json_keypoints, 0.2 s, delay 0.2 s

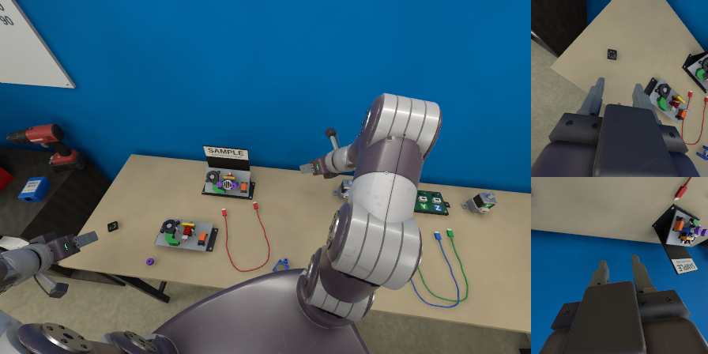R 435 -358 158, 60 20 -77, -14 98 15, 43. L 431 359 152, 59 -20 -78, -4 -98 22, 53. Base. Camera 11 -27 772, 57 -22 -79, -37 -93 0
{"right": {"points": [362.5, -382.1, 250.9, 439.4, -388.6, 153.8, 430.7, -327.1, 163.0]}, "left": {"points": [360.6, 382.5, 246.1, 430.1, 323.4, 160.1, 432.7, 394.2, 144.2]}, "base": [0.0, 0.0, 0.000]}

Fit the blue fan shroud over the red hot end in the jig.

{"right": {"points": [362.3, -382.8, 251.0, 439.1, -389.2, 153.9, 430.4, -327.8, 163.1]}, "left": {"points": [360.2, 382.1, 246.4, 429.8, 323.0, 160.4, 432.4, 393.8, 144.5]}, "base": [8.0, 14.7, -0.119]}
